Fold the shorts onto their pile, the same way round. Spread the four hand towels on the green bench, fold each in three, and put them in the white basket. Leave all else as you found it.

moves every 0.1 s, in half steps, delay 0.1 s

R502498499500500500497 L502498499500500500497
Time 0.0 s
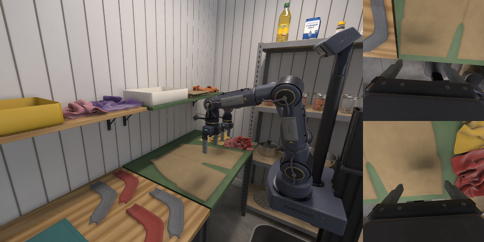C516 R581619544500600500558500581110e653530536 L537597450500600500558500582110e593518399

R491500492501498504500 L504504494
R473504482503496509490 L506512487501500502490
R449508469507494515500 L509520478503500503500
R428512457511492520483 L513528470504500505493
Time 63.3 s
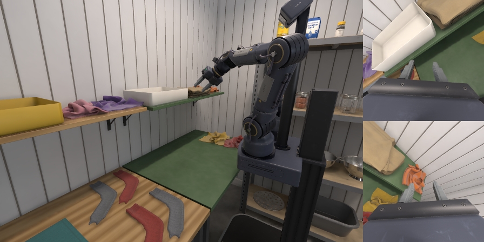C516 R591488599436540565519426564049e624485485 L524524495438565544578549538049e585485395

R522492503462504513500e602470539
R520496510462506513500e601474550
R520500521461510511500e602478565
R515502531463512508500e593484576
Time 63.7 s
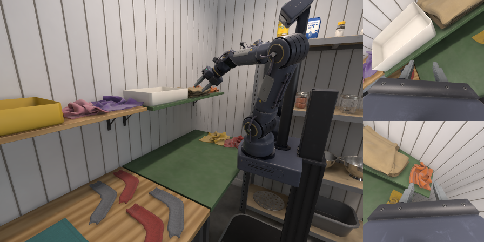C516 R595487601434550556527447580049e645478493 L524524495438564544578549538049e585485395

R507506540463514508500e583490588
R500510549465518508500e569496597
R491512554468522506500e554502602
R477514558472524505500e538506605
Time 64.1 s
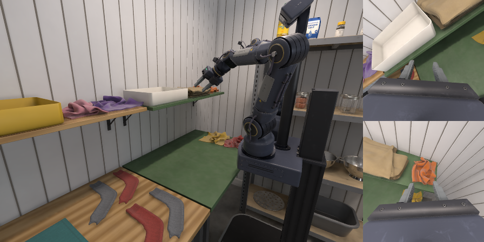C516 R596489610436560548539471587049e662476510 L524524495438564544578549538049e585485395

R467516560477524506500e518510604
R456516557480526505500e502512599
R446514554485526505500e487514593
R438510548487526506500
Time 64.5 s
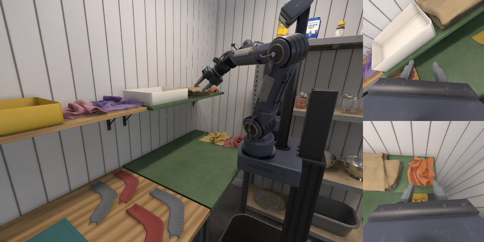C516 R588492622443566548555487583049e667478532 L524524495438564544578549538049e585485395

R438508540490524508500
R435506532494522508500e462514561
R434504524496520508500
R438502517498518507500
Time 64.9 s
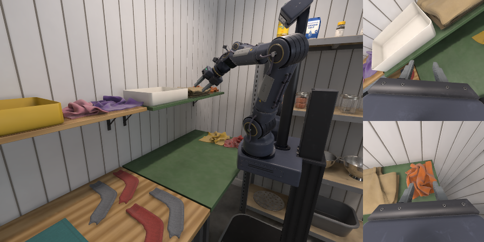C516 R572494631449567553569496572049e658482551 L524524496438564544578549538049e585485395

R447500512501516508500
R454498507501514508500
R465498503500510506500
R479498501501506504500
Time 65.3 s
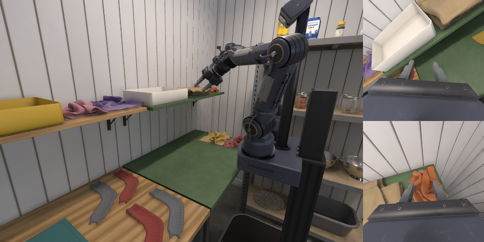C516 R563494633451565558576499565049e652483556 L524524496438564544578549538049e585485395

R489498499
hold
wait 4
R503498495
hold
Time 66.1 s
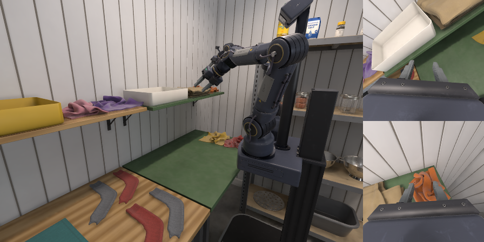C516 R561494634451564559577500564049e650484557 L524524496438565544578549538049e585485395

hold
hold
R507514489497500499500
R511532482494498496500
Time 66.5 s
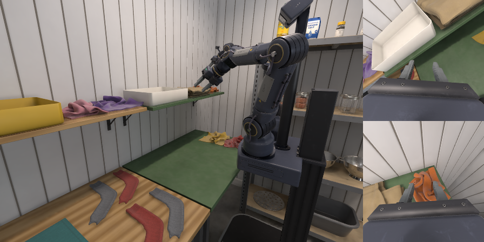C516 R561495633451564559577500564049e650484557 L524524496438565544578549538049e585485395

R518554473491498492500
R521570468488498489503
R523578463485496488500
R521582463485496488500
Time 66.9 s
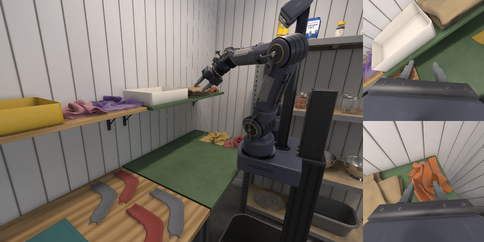C516 R564507628454571554576500565049e654483554 L524524495438565544578549538049e585485395

R521584468482496485500
R516584473482496485500
R508584485488496489500
R503580495494498494500
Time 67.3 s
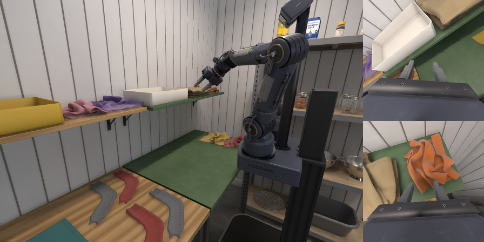C516 R567527622461581543574500567052e656482553 L524524495438565544578549538049e585485395

R496564501
R491544505
R492522503
R498506501
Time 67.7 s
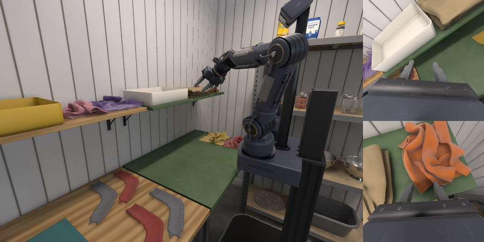C516 R566538623462582542574500568052e654483555 L524524496438565544578549538049e585485395

hold
hold
hold
R500512500501500502500
R498524501
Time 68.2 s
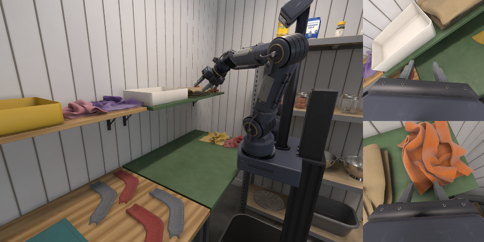C516 R566538623462582542574500568052e654483555 L524524495438565544578549538049e585485395

R500520500
hold
hold
hold
hold
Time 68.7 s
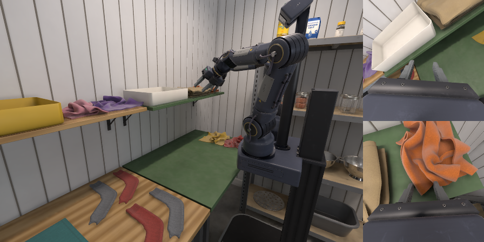C516 R566541623461582542574500568052e654484556 L524524495438565544578549538049e585485395

R501502497
R501504497
R502504499
R502504499
R501504497
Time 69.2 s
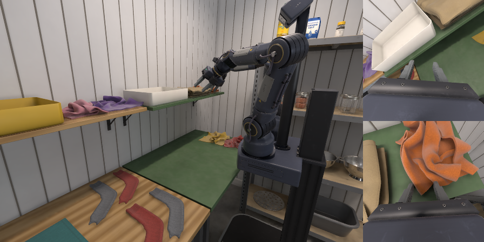C516 R566542623461582542574500568052e654484556 L524524495438565544578549538049e585485395

R501504497
R501504497
R501506497500500500497
R501506497500500500509
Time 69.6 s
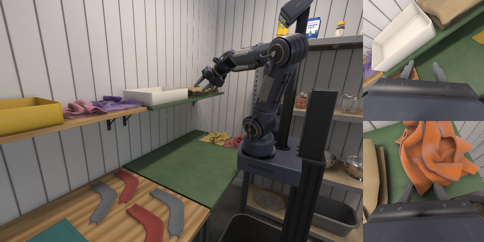C516 R566543623461582542574500567052e654484556 L524524495438565544578549538049e585485395

R501506497
hold
hold
hold
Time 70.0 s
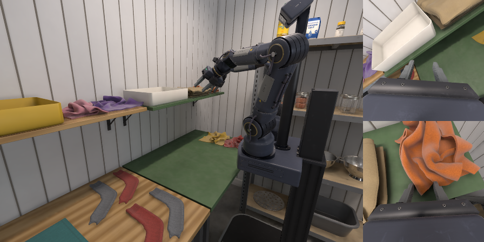C516 R566543623461581543574500567051e654484556 L524524495438564544578549538049e585485395

hold
R502506499498500501492
hold
R502504499
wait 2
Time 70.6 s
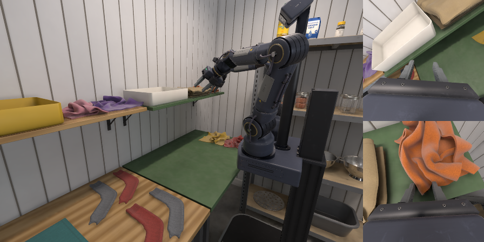C516 R566543623460581543574501568043e654484556 L524524495438564544578549538049e585485395

R499504496499500498500
R499504496499500498494
hold
R502504499
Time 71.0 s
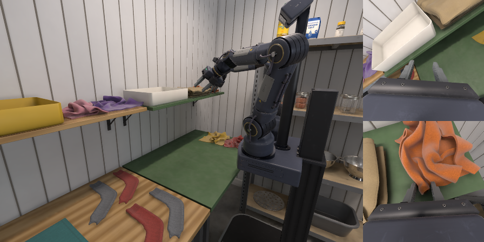C516 R565543623461581543574500567038e654484556 L524524495438564544578549538049e585485395

hold
R502504499498500501492
hold
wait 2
R502504499500500500495
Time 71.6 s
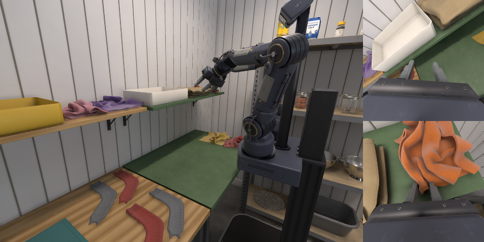C516 R566543623461581543574500567030e654484556 L524524495438564544578549538049e585485395

hold
hold
hold
R499504496497498499492
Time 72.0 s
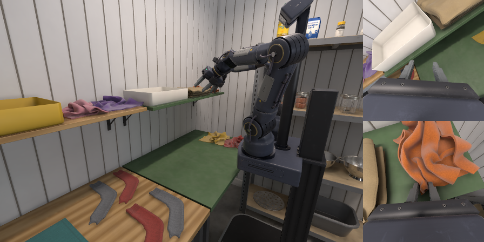C516 R566543623461581543574500567025e654484556 L524524495438564544578549538049e585485395

hold
hold
R499504498
R499504498500500500493
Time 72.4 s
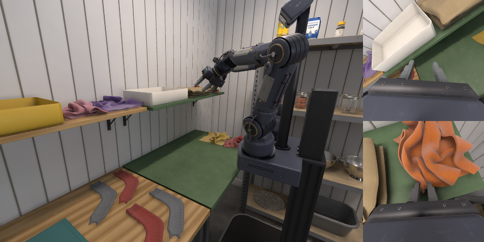C516 R566543623461582542573500568018e654484556 L524524495438564544578549538049e585485395

hold
R499506498498500501494
hold
R502504499500500500495
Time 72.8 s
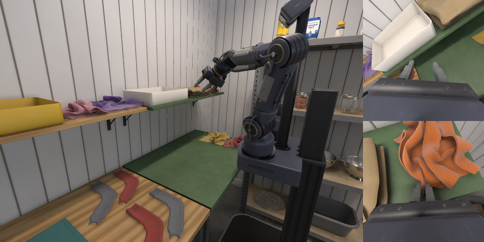C516 R566543623460581542573500568009e654484556 L524524495438564544578549538049e585485395

R502504499500500500495
hold
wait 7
R500486500500500500500
R499472503503500503500
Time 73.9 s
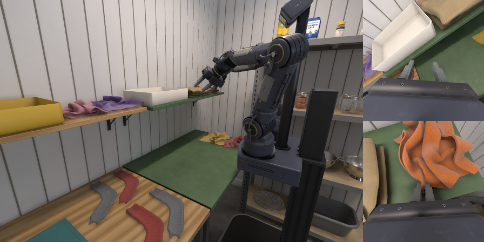C516 R566543623460581543573500568008e654484556 L524524495438564544578549538049e585485395

R497448505506500506500
R497432505509498508500
R499420504509498508500
R499420504510498509500
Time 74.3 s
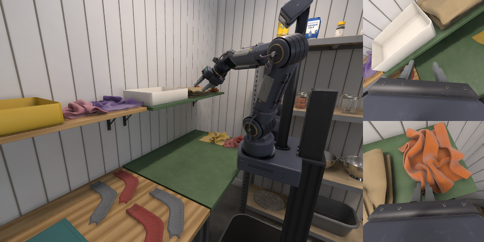C516 R565534624457578545573500568008e655483554 L524524496438565544578549538049e585485395

R499422503510498509500
R499422503510498509500
R501422502509498508500
R500422500510498509500
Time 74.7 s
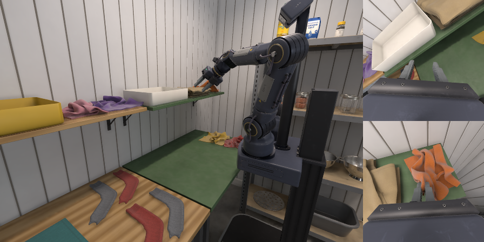C516 R565518625452572549572500569008e657482552 L524524495438565544578549538049e585485395

R500420500512498511500
R500422500512498511500
R500420500513498513500
R500420500513500514500
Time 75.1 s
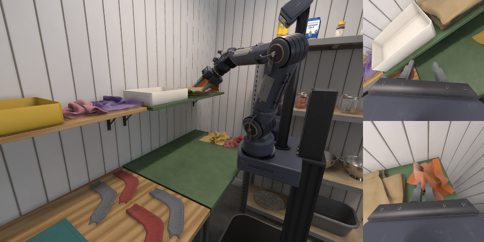C516 R564502626447565554571500570008e658481550 L524524495438565544578549538049e585485395

R501420497513498514500
R503420497513498514500
R503420497513498514500
R503420497513498514500
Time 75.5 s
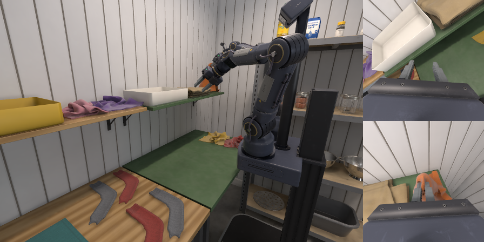C516 R564483626439553559570501571008e659481548 L524524495438565544578549538049e585485395

R504418494515498514500
R506422494515498512500
R506434494512498511500
R503454497507500508500
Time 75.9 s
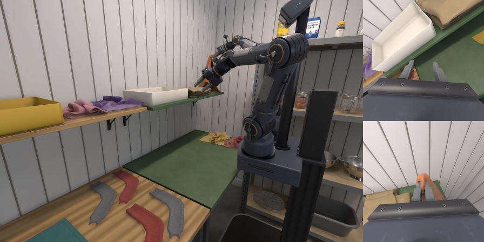C516 R565469625435543563569500572008e659480548 L524524495438565544578549538049e585485395

R502474499504500505500
hold
hold
hold
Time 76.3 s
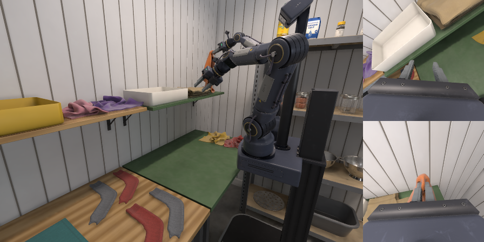C516 R565463625433538564569500572008e659481548 L524524495438565544578549538049e585485395

hold
hold
hold
hold
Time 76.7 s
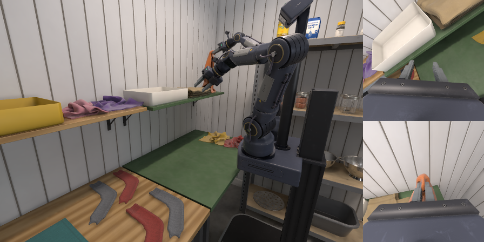C516 R565463625433538564569500572008e659481548 L524524495438565544578549538049e585485395

hold
hold
hold
hold
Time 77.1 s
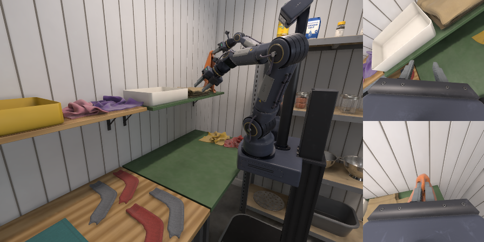C516 R565463625433538564569500572008e659481548 L524524495438565544578549538049e585485395

hold
hold
hold
hold
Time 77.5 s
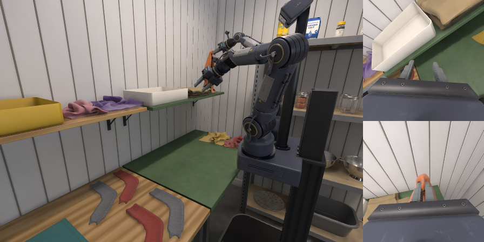C516 R565463625433538564569500572008e659481548 L524524495438565544578549538049e585485395

hold
hold
hold
hold
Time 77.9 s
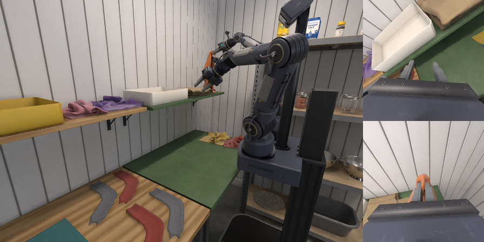C516 R565463625433538564569500572008e659481548 L524524495438565544578549538049e585485395

hold
hold
hold
hold
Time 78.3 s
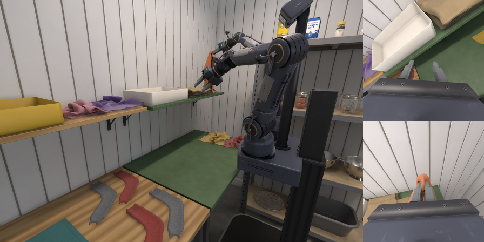C516 R565463625433538564569500572008e659481548 L524524495438565544578549538049e585485395

hold
hold
hold
hold
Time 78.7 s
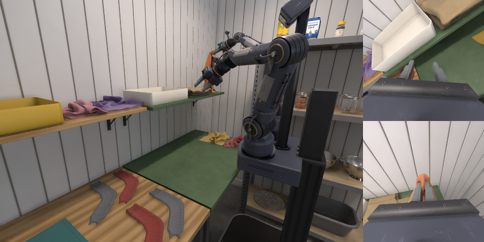C516 R565463625433538564569500572008e659481548 L524524495438565544578549538049e585485395

hold
hold
hold
hold
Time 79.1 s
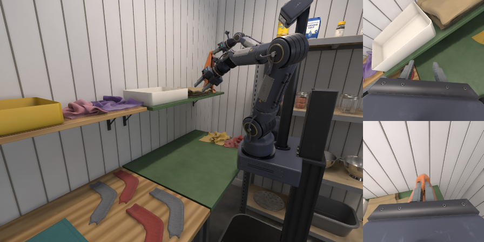C516 R565463625433538564569500572008e659481548 L524524495438565544578549538049e585485395

hold
R513498487497500499500 L500500494501498497500
R526500478496500495500 L501500489503496495500
R545502466493498492500 L499500485504492494500
R555506458490498489500 L498500482506490492500
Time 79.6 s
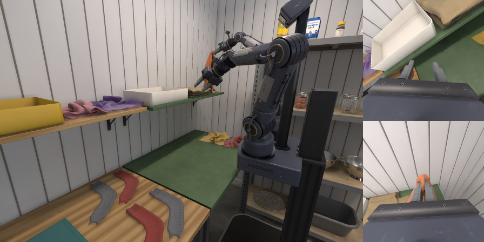C516 R567463623434540563569500572008e660480546 L524524495438565544579548539049e585485395

R561508454487500487500 L497504478507490489500
R560512452487500486500 L496506476509490489500
R558514453486500484500 L495508472507488489500
R558516453484500484500 L494508470506486487500
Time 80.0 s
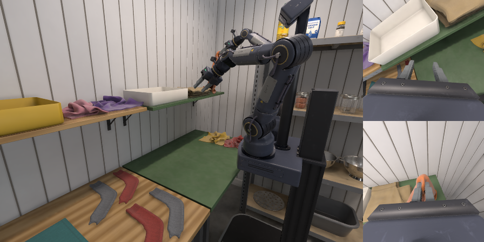C516 R579465615437551559569500572008e666479539 L523525491440567543579540547049e587486393

R555520452483498482500 L493510467508486485500
R554526452483498480500 L494512462509486484500
R547534452483496482500 L492516456508484485500
R541542452483494482500 L490518453506484485500
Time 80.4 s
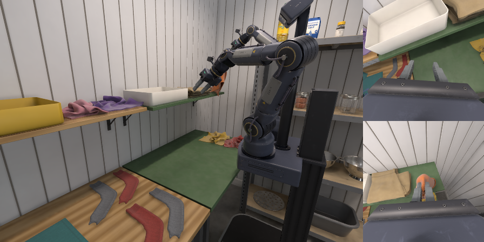C516 R592471604445566551568500573008e672479533 L521528483443571541577528558049e591489389

R535548452486494484500e518500465 L490520453505484484500
R526554453486494484500 L492522452505484484500
R518558454486494484500 L492524452505484484500
R510558454487494486500 L494524456506484485500
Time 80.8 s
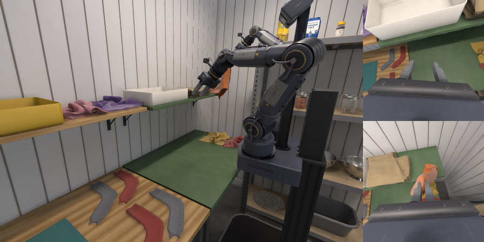C516 R598480595451575543566500576008e675479527 L519532475447576538573518566049e594490387

R497554453487494487500 L495524461504486486500
R485548450490496489500 L495522466502488487500
R476540447492496490500 L497520472501492489500
R471534444495496491500 L497516478499492492500
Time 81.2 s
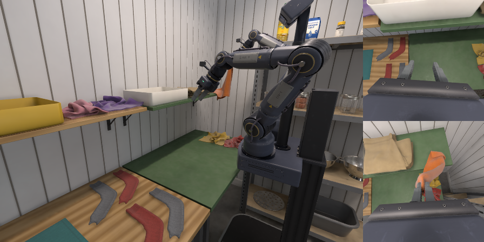C516 R597492584457584534563500578008e678480524 L518537466452580535566508574049e597492386

R468530443496496493500 L500514481500494494500
R466526444494496496500 L499514484500494494500
R466524444495496497500 L499512485500494494500
R466522444497496497500 L500512487498496494500
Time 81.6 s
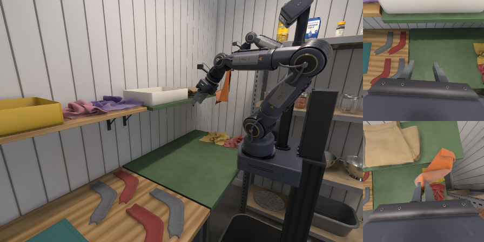C516 R591498574460587531561500579008e677480525 L518540462454582533564505577049e598492386

R466522442496496495500 L500512487498496494500
R464522443496498495500 L500512487500496494500
R462522443497498497500 L501510489501496496500
R464520444497496497500 L501510489501496496500
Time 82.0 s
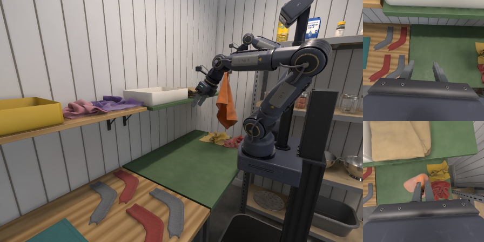C516 R583503562463589528560500580008e676480528 L517543459457585531561503579049e598491386

R464520443497496497500 L501510489501496496500
R464520444497498497500 L499510492499496496500
R469516453497498497500 L500508494499496496500
R478512467 L501506496
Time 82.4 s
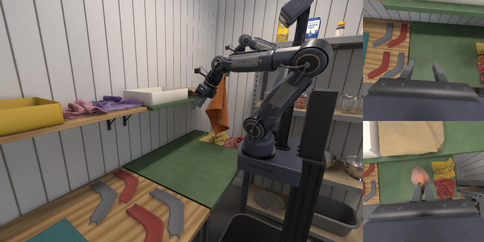C516 R575508549465590526559500581008e669479537 L517545457458586530559501581049e598491387

R490506484 L501502497499498498500
hold
R502498499
L502500499
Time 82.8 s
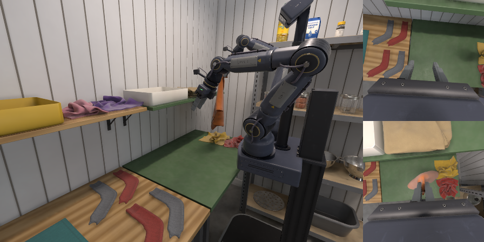C516 R573509546465590525558500581008e667479539 L517546457459587529558500582049e598491387

L502500499
hold
R501500502
hold
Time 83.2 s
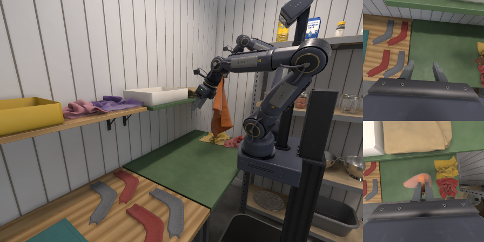C516 R573509546465590525558500581008e667479539 L517546457459587529558500582049e598491387

R501500502
hold
hold
hold
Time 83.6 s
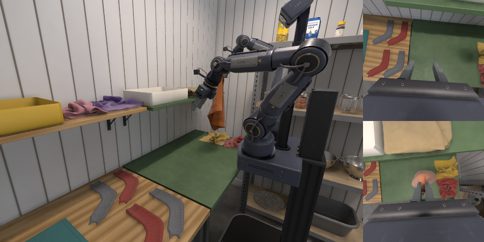C516 R572509546465590525558500581008e667479539 L517546457459587529558500582049e598491387

hold
hold
hold
hold
